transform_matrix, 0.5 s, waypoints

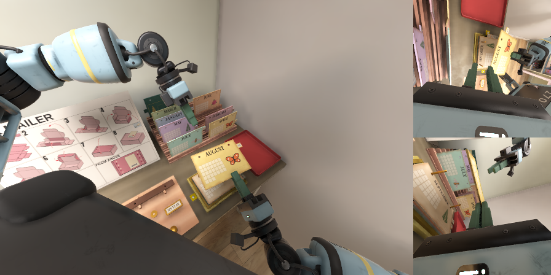R 417 24 129, 65 73 21, -17 -12 98, 3. L 502 202 228, -6 -47 -88, -61 -68 41, 22. Base. Head 22 47. Camera 200 30 516, 63 25 -73, 37 -93 0
right matrix: -0.737 -0.175 0.653 0.417 0.675 -0.125 0.728 0.024 -0.045 0.977 0.210 0.129; gripper: 0.003
left matrix: 0.791 -0.608 -0.063 0.502 -0.561 -0.681 -0.470 0.202 0.243 0.407 -0.880 0.228; gripper: 0.022
base: 0.000 0.000 0.000
head: 0.382 0.820

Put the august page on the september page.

right matrix: -0.831 -0.012 0.556 0.424 0.556 0.009 0.831 0.024 -0.015 1.000 0.000 0.078; gripper: 0.000
left matrix: 0.799 -0.583 0.144 0.511 -0.560 -0.810 -0.171 0.250 0.216 0.056 -0.975 0.185
head: 0.380 0.820
